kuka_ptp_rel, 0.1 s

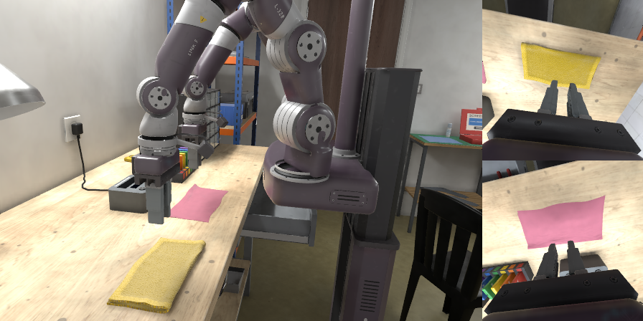R joints -29 18 18 111 0 34 29, 364 -21 280, -1 0 -100, 0 100 0, 22. L joints 31 12 17 121 -1 29 -32, 323 350 286, 0 1 -100, 2 100 1, 22. Torso joints 775. Base. Camera 86 906 562, 14 -95 -27, -99 -16 4

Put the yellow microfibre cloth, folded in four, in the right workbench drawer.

R: PTP_REL {A1 -0.16, A2 4.44, A3 2.65, A4 -1.60, A5 -0.20, A6 -5.51, A7 0.89}
R: GRIP(44.8)
L: PTP_REL {A1 -0.12, A2 1.22, A3 1.35, A4 0.16, A5 0.06, A6 -2.75, A7 0.05}
L: GRIP(49.8)
